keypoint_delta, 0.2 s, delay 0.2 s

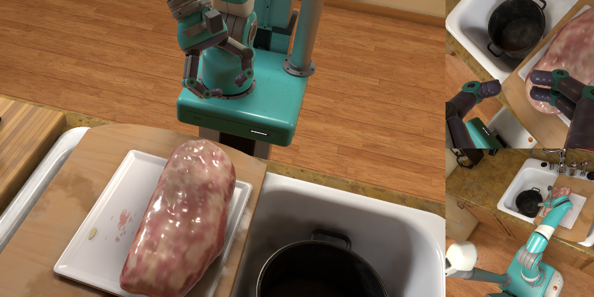R 31 452 536, 43 75 -50, -85 16 -49, 26, tips 0 -25 108, 10 16 109, -10 16 109. Camera 1609, 4 73 68, 100 -5 0

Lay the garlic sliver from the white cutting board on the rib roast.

R465499475447521483455515511t500507500i500499500m500499500
